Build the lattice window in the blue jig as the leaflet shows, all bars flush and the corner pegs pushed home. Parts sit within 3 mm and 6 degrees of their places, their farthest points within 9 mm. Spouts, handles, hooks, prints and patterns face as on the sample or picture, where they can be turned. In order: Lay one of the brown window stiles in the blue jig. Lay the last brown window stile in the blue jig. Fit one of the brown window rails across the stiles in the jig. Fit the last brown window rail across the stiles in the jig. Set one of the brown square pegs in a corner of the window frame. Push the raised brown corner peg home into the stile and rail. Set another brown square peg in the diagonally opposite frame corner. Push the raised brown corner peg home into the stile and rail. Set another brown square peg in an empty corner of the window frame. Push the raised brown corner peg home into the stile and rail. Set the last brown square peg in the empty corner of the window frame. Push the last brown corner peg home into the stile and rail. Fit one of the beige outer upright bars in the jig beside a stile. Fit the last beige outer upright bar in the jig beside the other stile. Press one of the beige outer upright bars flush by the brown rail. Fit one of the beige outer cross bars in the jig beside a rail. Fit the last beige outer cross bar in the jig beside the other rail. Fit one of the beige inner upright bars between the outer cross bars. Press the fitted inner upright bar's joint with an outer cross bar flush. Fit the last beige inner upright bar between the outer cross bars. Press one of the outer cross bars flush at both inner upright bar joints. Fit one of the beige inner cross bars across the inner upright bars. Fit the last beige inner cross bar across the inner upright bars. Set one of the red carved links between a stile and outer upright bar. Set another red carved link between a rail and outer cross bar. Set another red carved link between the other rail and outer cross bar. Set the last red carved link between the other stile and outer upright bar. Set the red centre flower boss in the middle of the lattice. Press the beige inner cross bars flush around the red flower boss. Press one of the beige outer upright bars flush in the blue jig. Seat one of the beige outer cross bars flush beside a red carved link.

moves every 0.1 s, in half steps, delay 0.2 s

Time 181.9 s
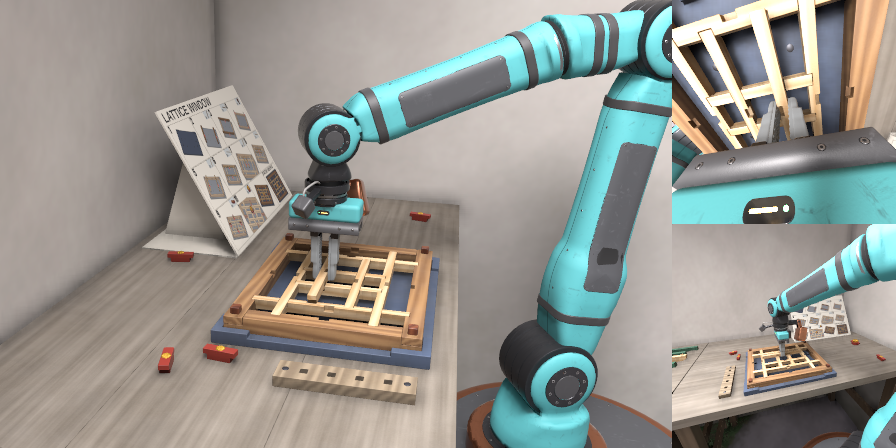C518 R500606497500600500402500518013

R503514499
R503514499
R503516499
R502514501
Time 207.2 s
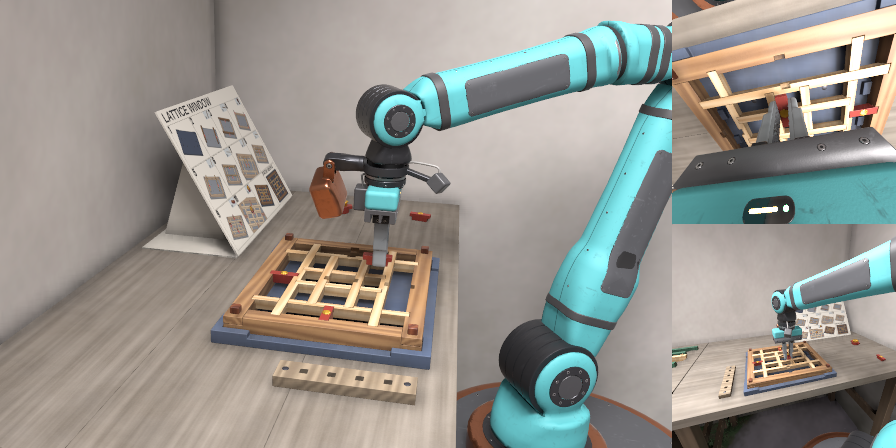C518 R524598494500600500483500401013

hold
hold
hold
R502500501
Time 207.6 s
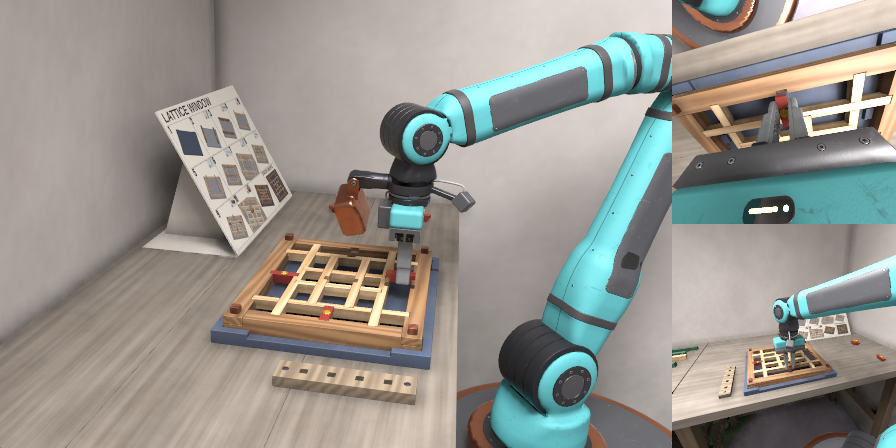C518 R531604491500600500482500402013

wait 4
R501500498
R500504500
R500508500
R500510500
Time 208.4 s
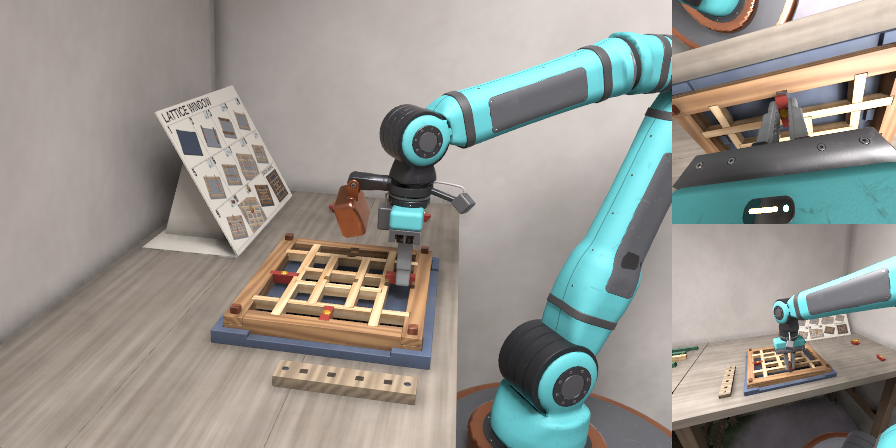C518 R531604491500600500482500402013

R501512498
R501512498
R500514500
R502514501
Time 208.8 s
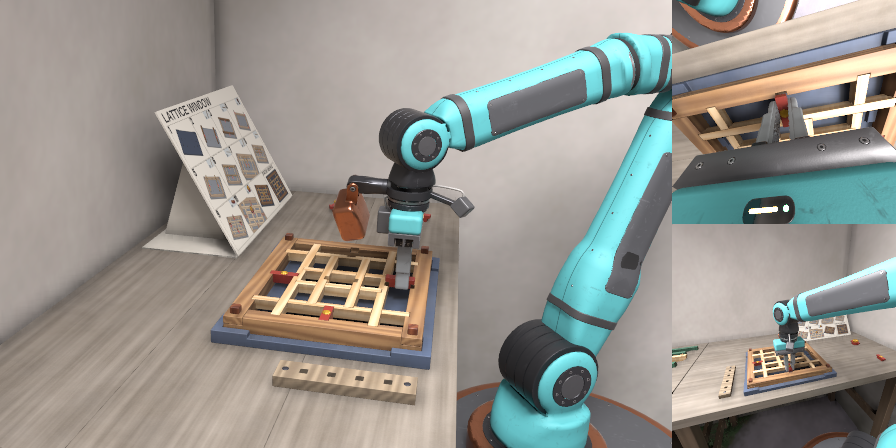C518 R531606491500600500482500402013

R503516499
R503516499
R503516499
R502514501
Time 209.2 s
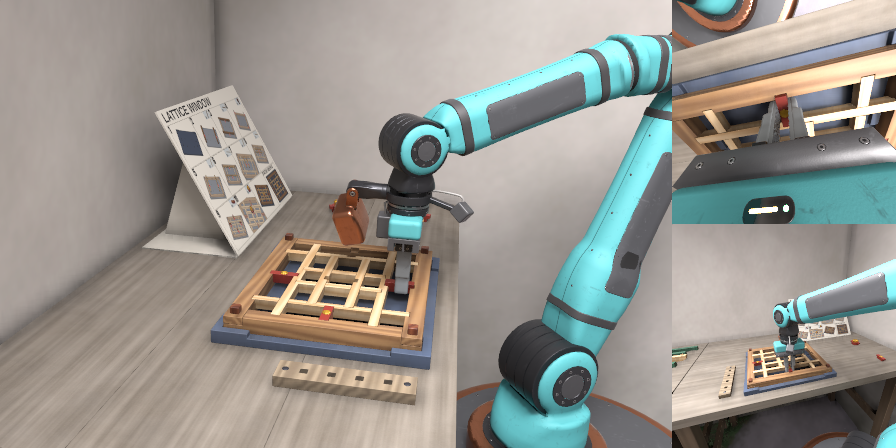C518 R531608491500600500482500402013

hold
R502510501
hold
hold
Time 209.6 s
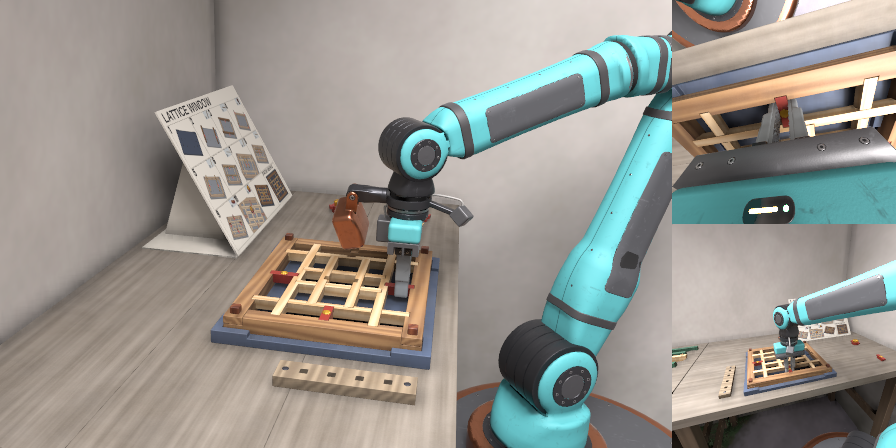C518 R531609491500600500482500402013

R503504499500502500510
R503500499
R503498499
R500494500
hold
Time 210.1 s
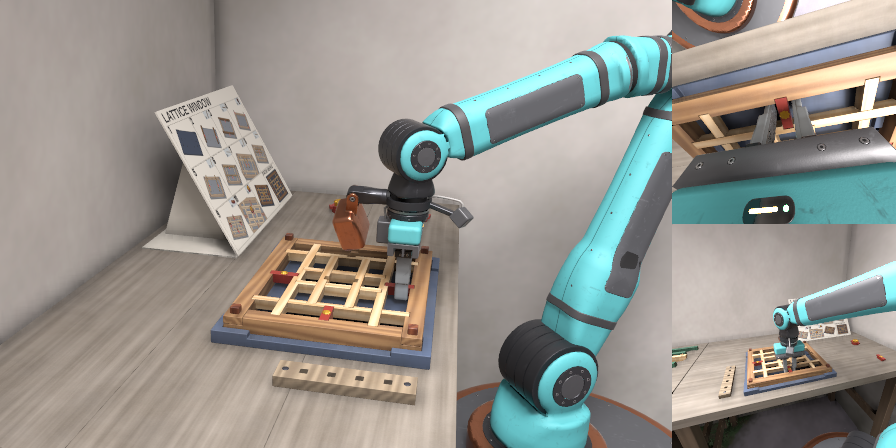C518 R531610491500600500481500402023

hold
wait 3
R501472503
R504446511
R509430545500502500500
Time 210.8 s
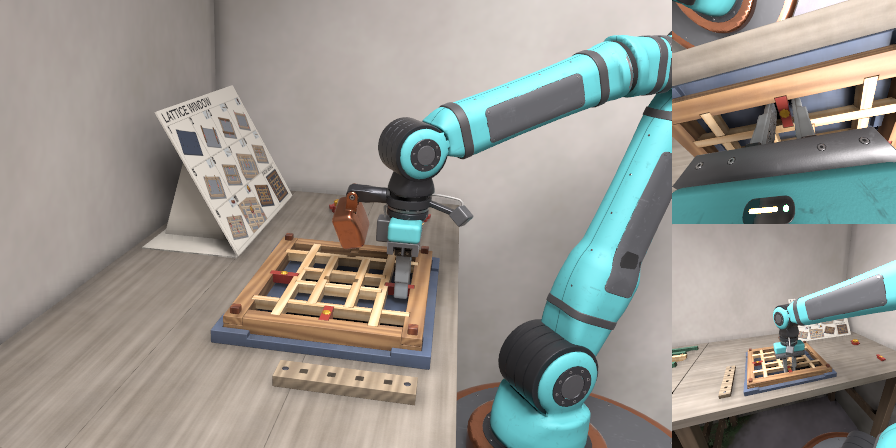C518 R531609491500600500481500402023

R517436579500504500500
R523456609
R525472617502506501505
R525484619503506499500
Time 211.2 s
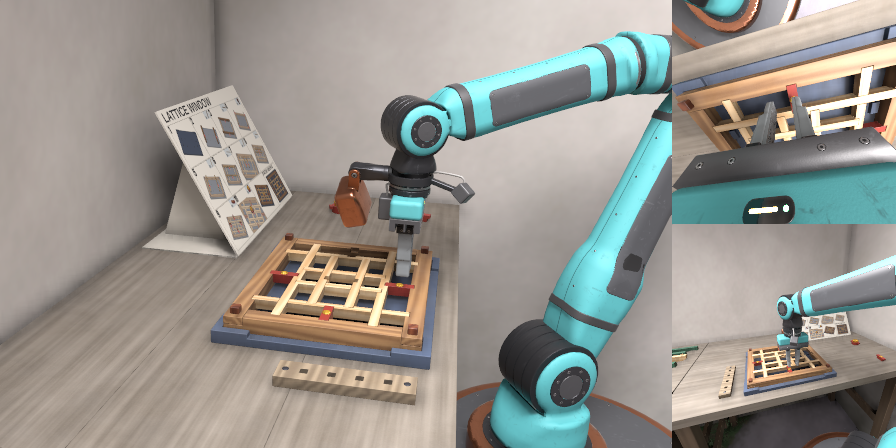C518 R532600497500600499480499402023

R523492618503506499500
R521496617503506499500
R522500615502506501500
R522500615502506501500
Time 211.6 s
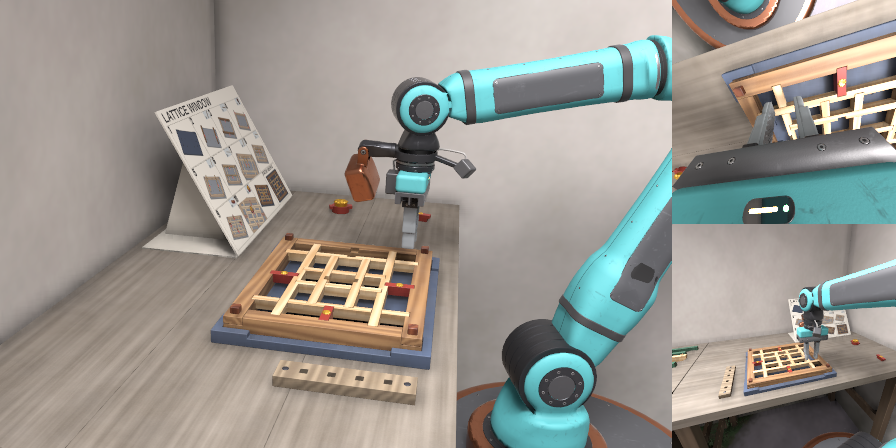C518 R536597516500600499477499403028

R524500616503506499500
R523500618503506499500
R522500620503506499500
R523500622503506499500
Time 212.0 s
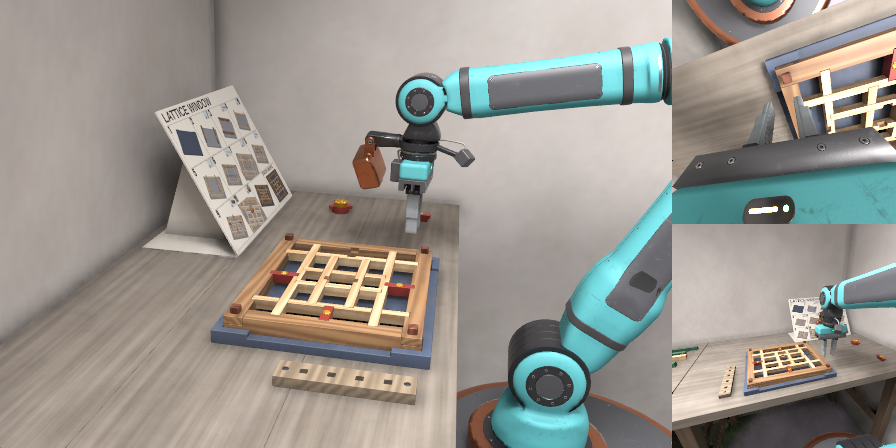C518 R539597535500600499474499403028

R523500627503506499500
R526500633503506499500
R527500637503508499500
R527500640503508499500
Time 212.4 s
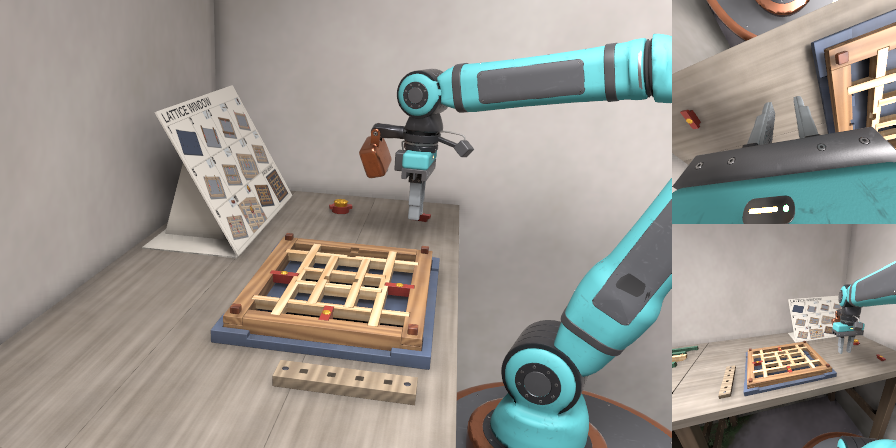C518 R543596555500600499470499404028

R527502642503508499500
R527506640503506499500
R527514640503506499500
R526528633503506499500
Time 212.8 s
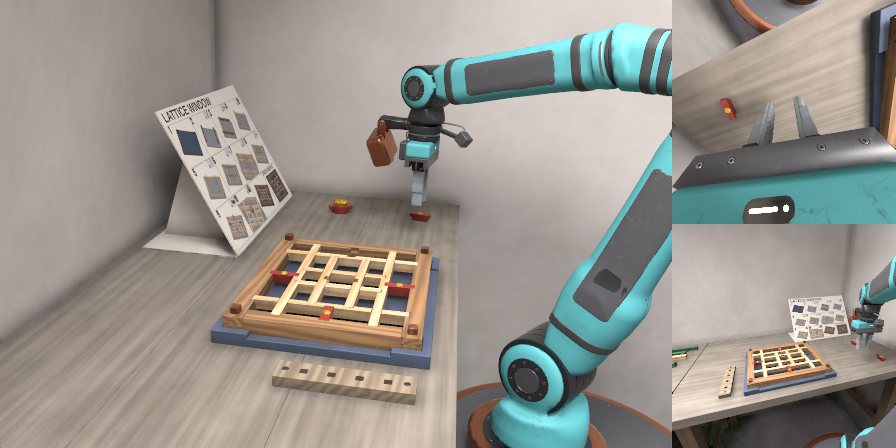C518 R547596577499600499466499406028

R523542613
R517556575501504498500
R510554538
R505538513
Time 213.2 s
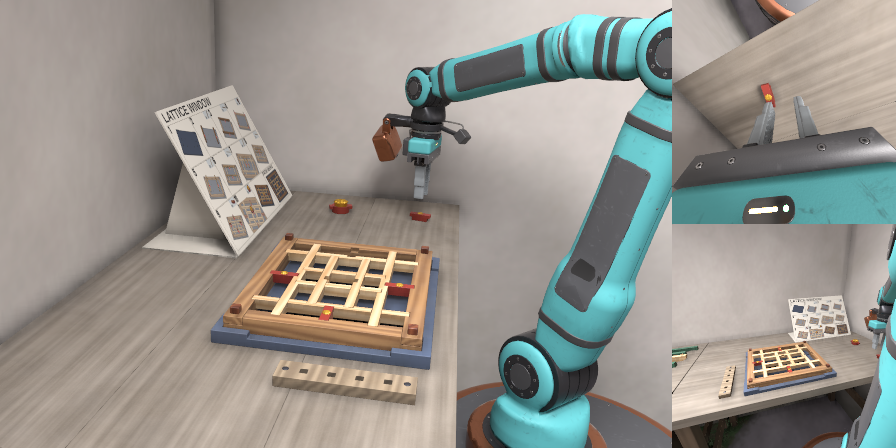C518 R551599597499600499463499407028

hold
hold
hold
R504512500502498501500
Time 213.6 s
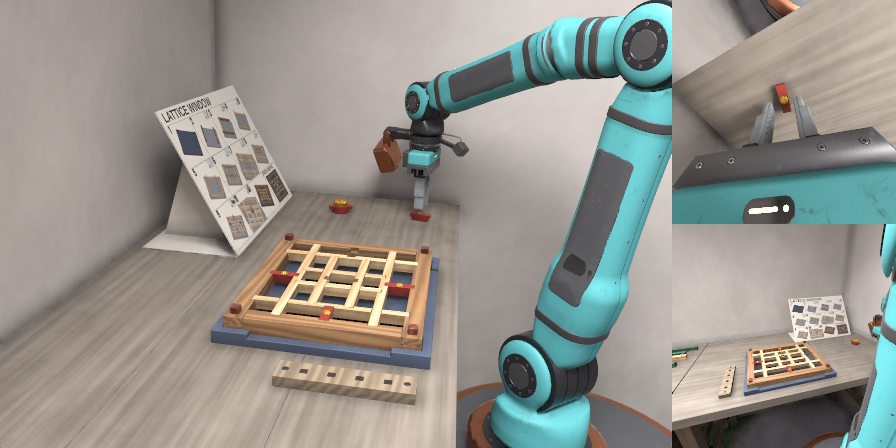C518 R552608604500600499462499407028

R504524500
R505534498
R504534497
R503526499
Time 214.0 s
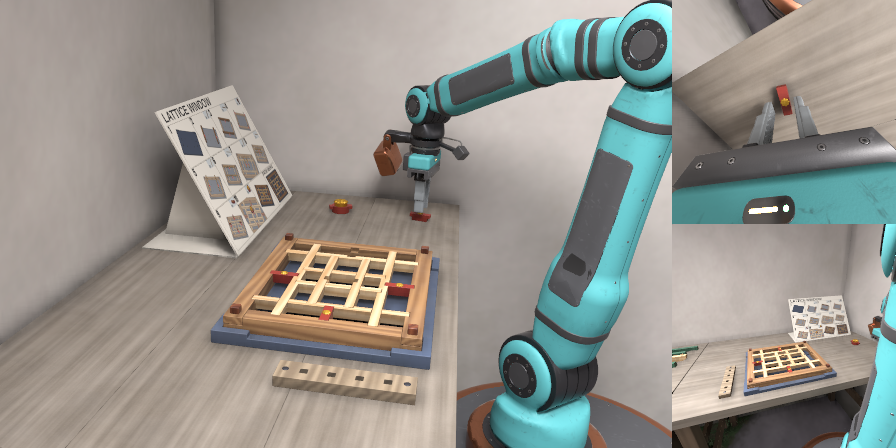C518 R553609604500600500463500407028

R502516501
hold
hold
hold
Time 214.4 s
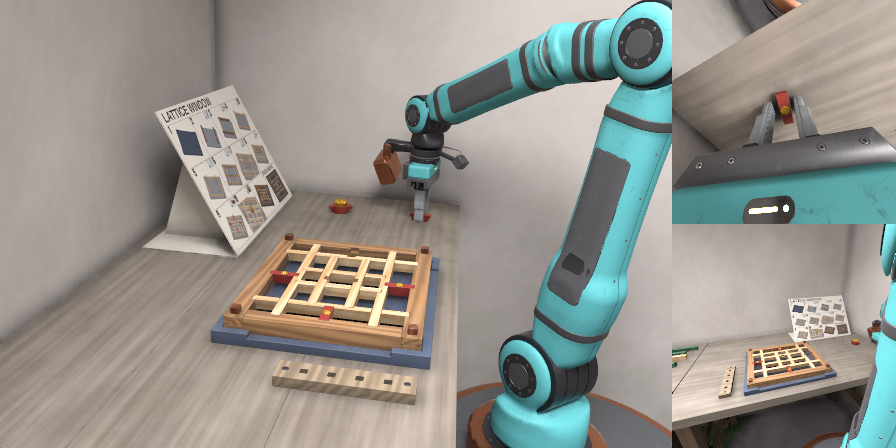C518 R553614604500600500463500407028

R501498498500500500472
hold
hold
R503500499
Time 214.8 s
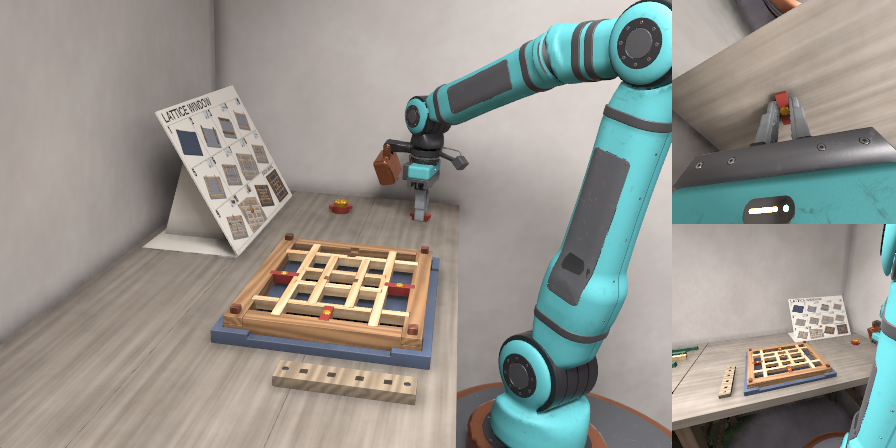C518 R553615604500600500463500407014

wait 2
R501472498
R500444496
R490416475500510500500
R477408451500524500500
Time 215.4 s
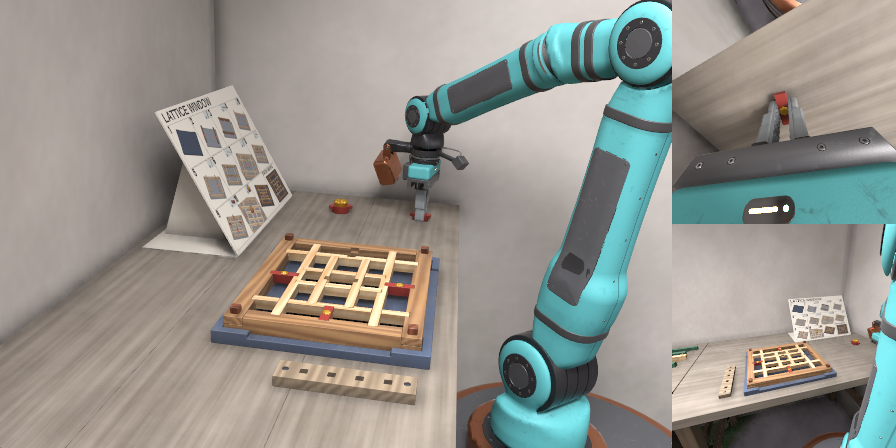C518 R553615604500600500463500407013

R462422419500540500500
R450444398500552500500
R441470383499558502500
R440486377499562502500
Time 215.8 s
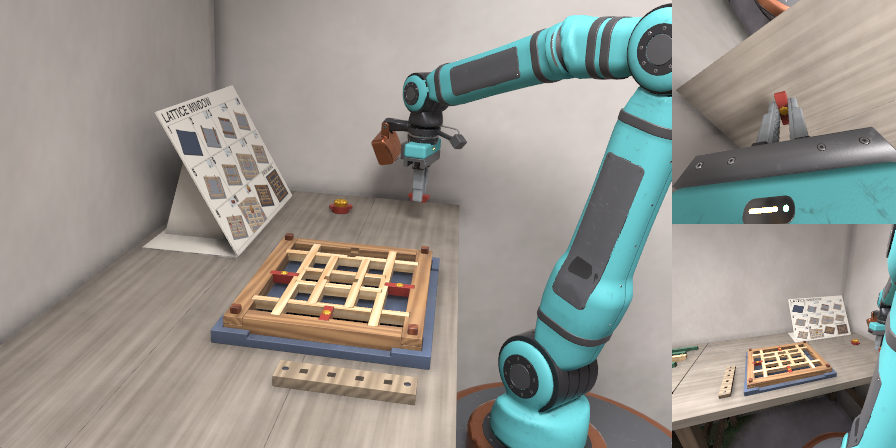C518 R550600598500600501453501412013

R439494375499562502500
R439498375497562501500
R437498374497562501500
R436500375497564501500
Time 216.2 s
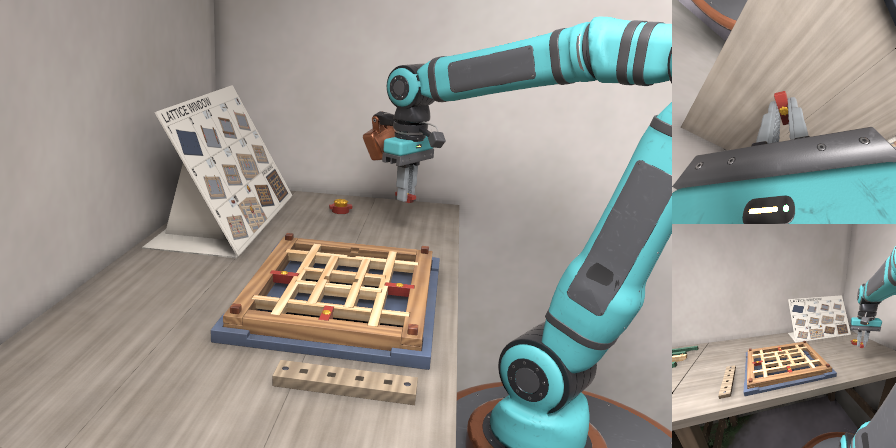C518 R539597579500600501426501433013

R437500374499564502500
R438500376499564502500
R439502375499562502500
R438504376496562503500
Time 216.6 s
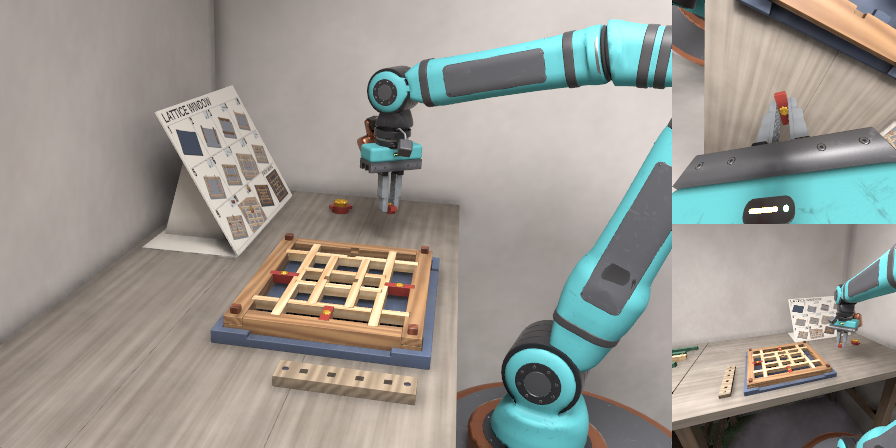C518 R530596561501600501409501459013

R437510378497560501500
R442518385497558501500
R457532415497542501500
R475544450497526501500
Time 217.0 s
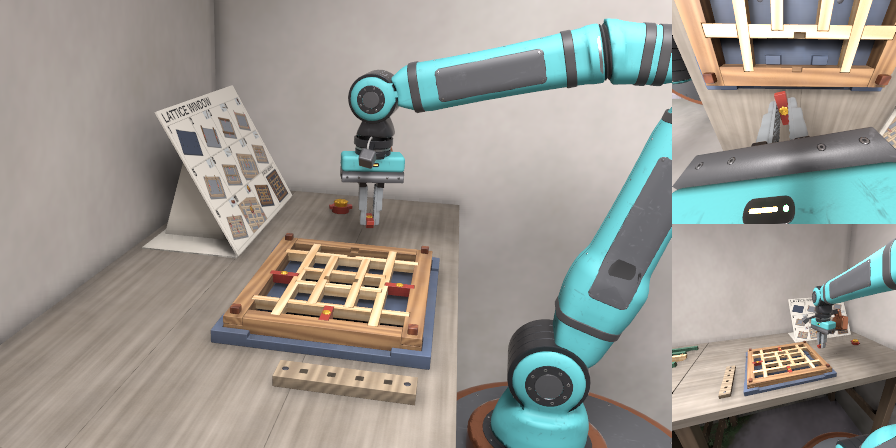C518 R519597540500600501400500494013

R490536480
R498522495
hold
hold
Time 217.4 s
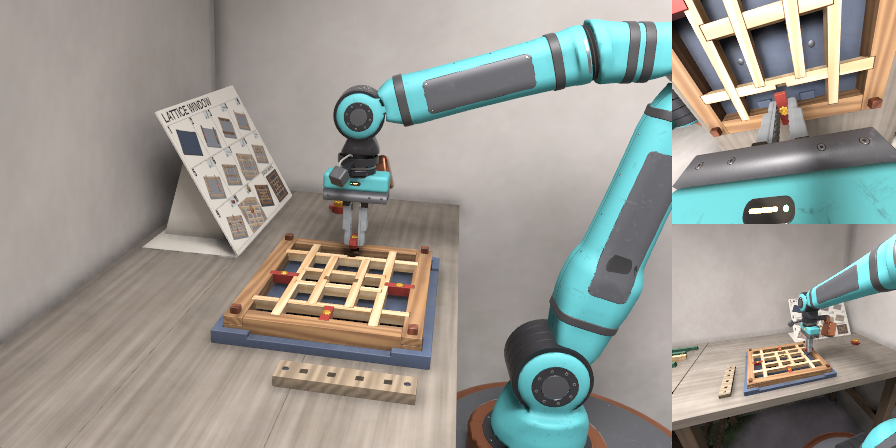C518 R512602527500600500402500518013

hold
R501500498
R501502498
R501506498
R502508501
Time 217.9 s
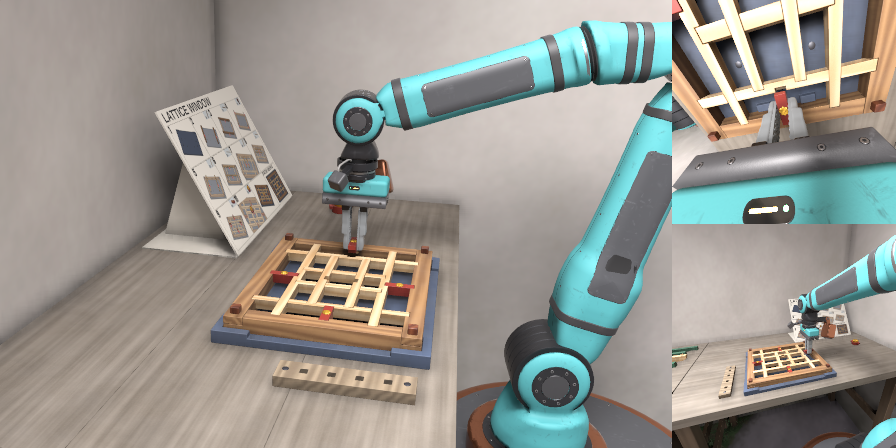C518 R512604526500600500402500518013

R502510501
R502512501
R503512499
R503514499
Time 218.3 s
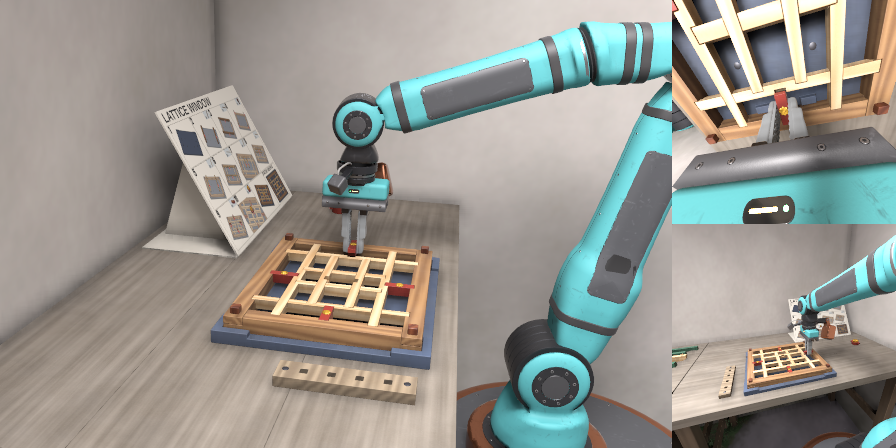C518 R512606526500600500402500518013

R503514499
R502516501
R502516501
R502514501
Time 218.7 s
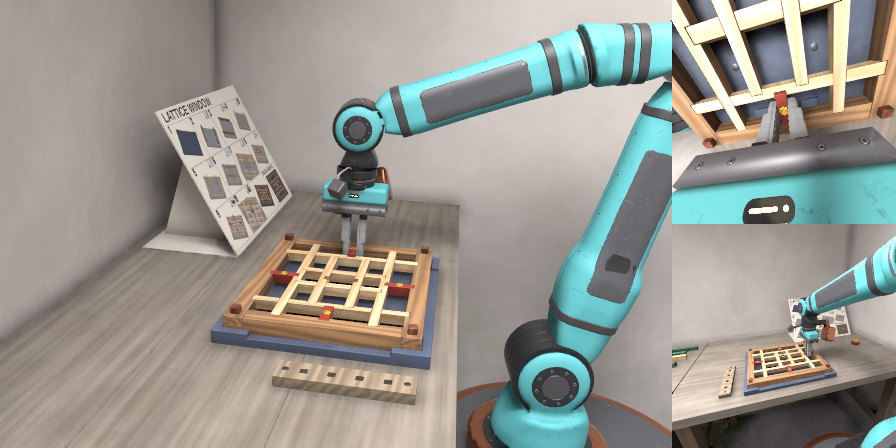C518 R512608526500600500402500518013

R503514499
hold
hold
hold
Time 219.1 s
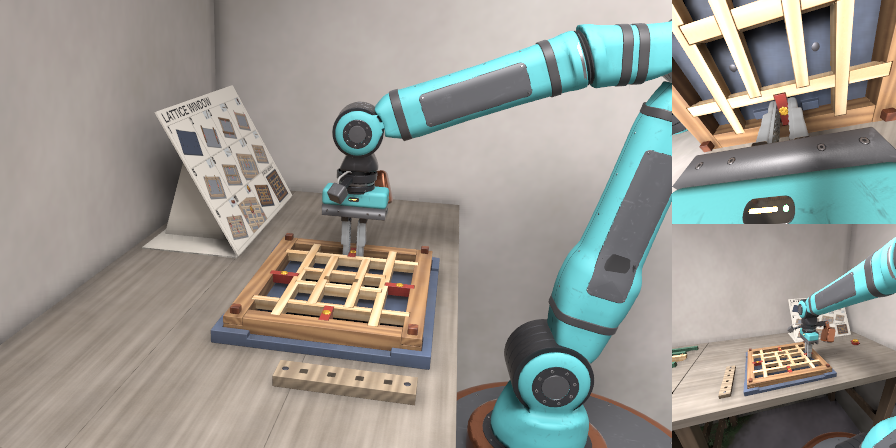C518 R512609526500600500402500518013

R503506499500500500510
R503500499
R502498501
R502492501
hold
